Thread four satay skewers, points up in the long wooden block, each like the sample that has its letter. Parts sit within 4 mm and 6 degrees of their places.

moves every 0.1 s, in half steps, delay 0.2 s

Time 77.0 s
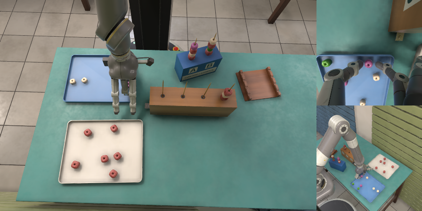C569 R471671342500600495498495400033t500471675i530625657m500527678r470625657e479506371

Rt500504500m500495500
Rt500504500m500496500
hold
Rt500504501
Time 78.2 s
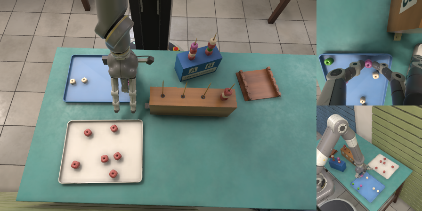C569 R472664342500600495498495400017t500477675i530614666m500517677r470616664e483500378

R530406489t500507498r500492505e547450578
R538408488r500492505
R545410487r500492505
R553416486
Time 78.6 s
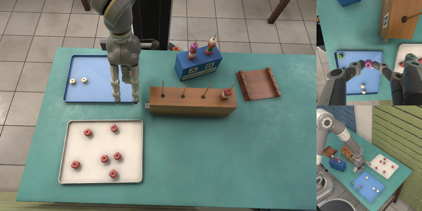C569 R477643340500600494498494400017t500477675i530606672m500517677r470606671e492488396

R560422483
R566428481
R571432478
R577440478
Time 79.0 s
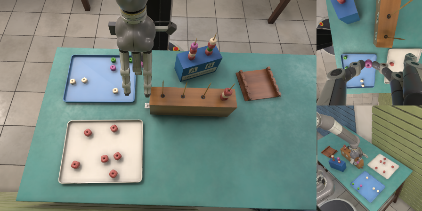C569 R490625337500600494498494400017t500477675i530606672m500517677r470600675e495483409

R584448477
R587454476
R589462475
R591470474
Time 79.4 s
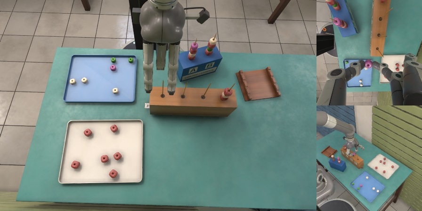C569 R507612332499600494498494400017t500477675i530605672m500517677r470599675e498482413

R593476473
R595486472
R595494472
R596504474
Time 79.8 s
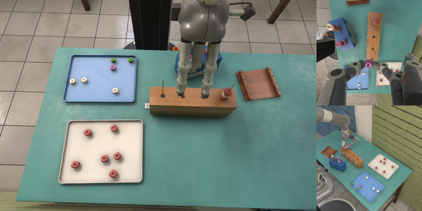C569 R528605327499600495498495400017t500477675i530605672m500517677r470599675e505484409

R593514473e552528469
R581524476e551530472
R563532484
R536526489
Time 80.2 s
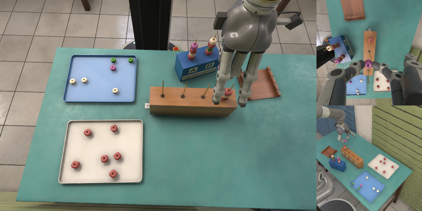C569 R549607321499600495498495400017t500477675i530605672m500517677r470599675e517490402

R511512495
hold
hold
R500500500499500498500
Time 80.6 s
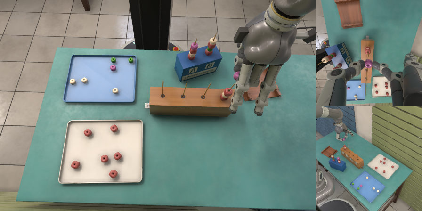C569 R556612319499600495498495400017t500477675i530605672m500517677r470599675e520493400

hold
hold
R506516498
R513534494
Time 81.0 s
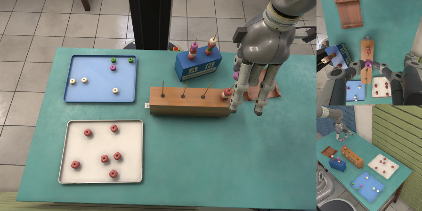C569 R556612319500600495498495400017t500477675i530605672m500517677r470599675e520493400

R511538495
R504534498
R497538503
R497544503
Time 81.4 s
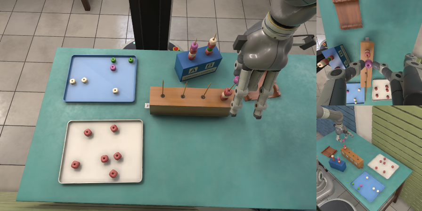C569 R558619318500600495498495400017t500477675i530605672m500517677r470599675e523496397

R500550500
R501548502t500506498i500502499m500493498
R499530503t500502499i500501500m500497499
R499508503500500500500t500499500m500501500
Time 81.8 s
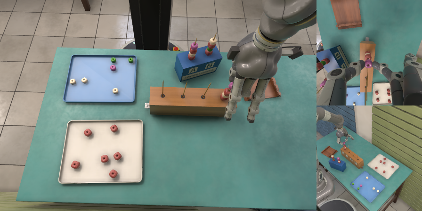C569 R558629318500600495498495400017t500477675i530605672m500517677r470599675e525500393

Rt500498500m500502500
Rt500496500m500503500
R500500500
Rt500498500i500502499m500502500r500502499
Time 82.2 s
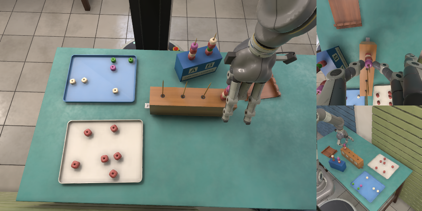C569 R558631319500600495498495400021t500475675i530605672m500520678r470599675e526500392

Ri500508494m500504500r500513492
R500494500t500498500i500511492m500506500r500515491
R495470498500498500500r500514491
R486442493500494500500t500498501i500512491r500511492
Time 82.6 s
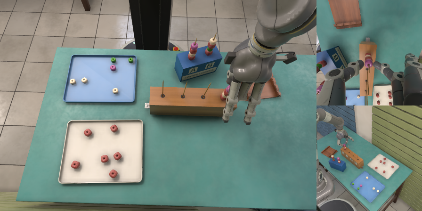C569 R558631319500600495498495400027t500473675i530609670m500523678r470606671e526500393

R462434482500490500500i500510492
R439440470500486500500r500506495
R422462460502484499500r500505495
R414482456502482499500i500502498r500505496
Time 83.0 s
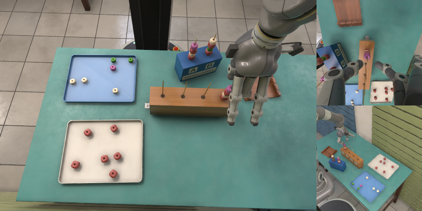C569 R552619316500600494504494400033t500471676i530622659m500527678r470619662e518495395

R410500454500482500500i500501499r500504496
R410510454501484502500
R411518455501484502500i500502498r500505496
R411526455500484500500r500503497
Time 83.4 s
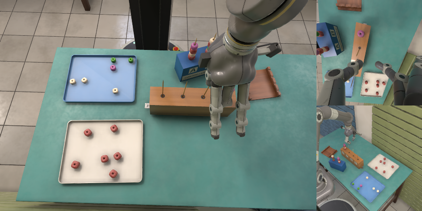C569 R533616306501600495517495402033t500470676i530623658m500527678r470621660e510495389

R412530457498484501500r500503497
R415534458498484501500
R419538459500482500500e470528456
R417544459500482500500e470532454
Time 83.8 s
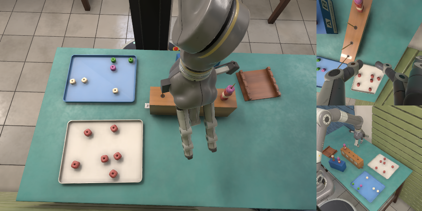C569 R513622296501600496530495405033t500470676i530623659m500527678r470624657e502500380

R417546459498484501500
R420548460497484499500
R423552463497484499500
R425558463500484500500
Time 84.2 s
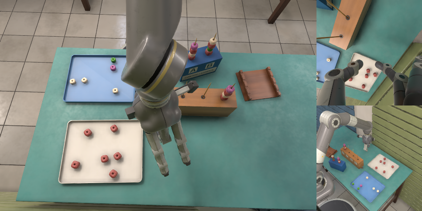C569 R495632287502600496543496410033t500471676i530623659m500527678r470625657e494508370

R428560464500484500500
R431564466498484501500
R436568469498484501500
R442572471497484499500
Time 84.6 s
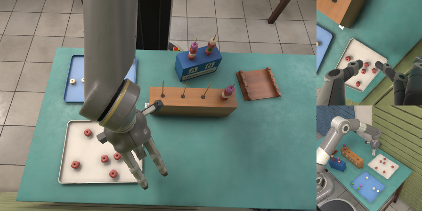C569 R479645278503600497554496416033t500471676i530623659m500527678r470625657e484520359

R455568476497486499500
R470554485498488501500
R486530493
hold
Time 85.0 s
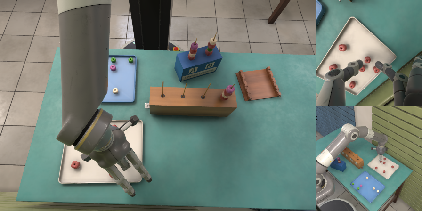C569 R467660272504600497564496423033t500471676i530623659m500527678r470625657e476534352

hold
hold
R501516502
R501532502498500501500
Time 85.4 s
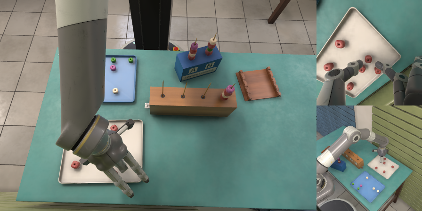C569 R466663272503600497565495424033t500471676i530623659m500527678r470625657e476534352

R501538502
R502532499
R500518500
hold
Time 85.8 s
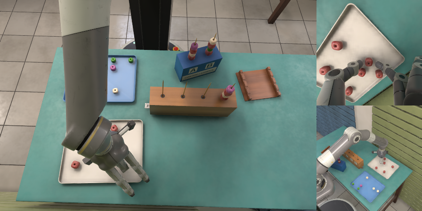C569 R466669272503600496565495424033t500471676i530623659m500527678r470625657e476539350

R500504500t500499500
Rt500504500i500502498m500497500
Rt500505500m500496500
hold
Rt500505500m500496500
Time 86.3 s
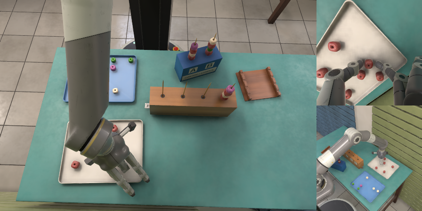C569 R466670272503600496565495424031t500472676i530623659m500526678r470625657e476539350

Rt500505500m500496500
Rm500496500
Rt500502499i500502498m500497499r500499501
Rt500505498i500499501m500492497r500494505
Rt500508497i500495504m500488495r500493506
Ri500492506m500489496r500492506
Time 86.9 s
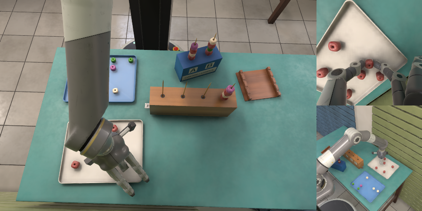C569 R466670272503600496565495424021t500477676i530622660m500521678r470624657e476539350

R503496501i500491507r500492506
R506470504499502498500i500492506r500492506
R512436508499506498500i500492505r500492505
R531418522500512500500i500495503r500492505
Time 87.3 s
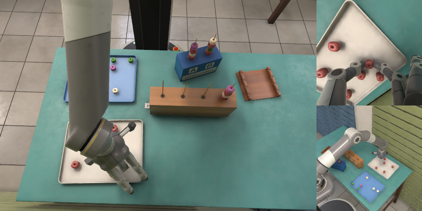C569 R466670272503600496565495424019t500478675i530613666m500520677r470615665e476537351

R551418533500518500500i500496502r500492505
R562422539500520500500i500494503r500492505
R564424542503520501500r500492505
R567426545503520501500i500494503r500493504
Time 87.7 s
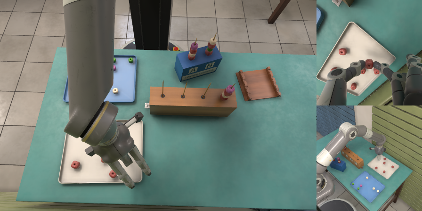C569 R475652277503600494556494417019t500478675i530606671m500520677r470605671e483520360

R572430545502520499500i500494503e553440551
R572434545502520499500
R573434547503520501500i500495502
R573436549503520501500
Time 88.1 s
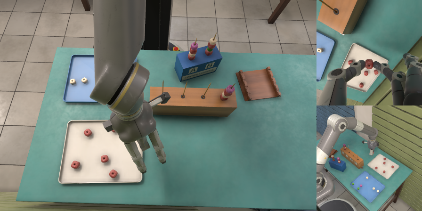C569 R490636287502600494543494410019t500478675i530598675m500520677r470598676e494506372

R575438548502522499500
R578442549502522499500
R578446549503520501500
R581450552503520501500
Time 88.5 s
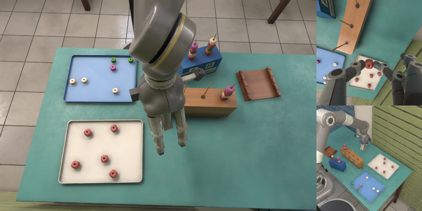C569 R506622298501600494527494404019t500478675i530594676m500520677r470597676e502496385

R581454552502520499500
R584462553502520499500
R584474553502518499500
R572498545502516499500
